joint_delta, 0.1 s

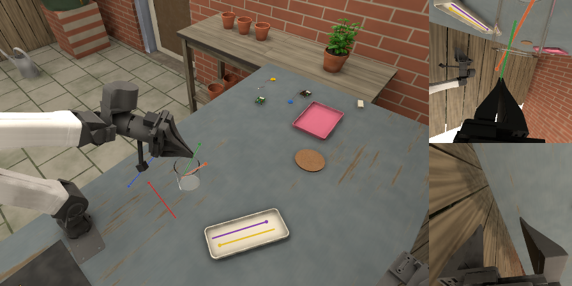R joints 0 26 73 82 90 1, 398 -296 940, -1 1 -100, 1 100 1, 75. L joints -6 -28 150 -8 35 -20, 362 204 966, 62 -75 -23, 77 64 1, 2. Camera 155 -178 1452, 42 55 -72, 78 -63 -3

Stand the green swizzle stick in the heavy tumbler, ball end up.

L486519548443489488498
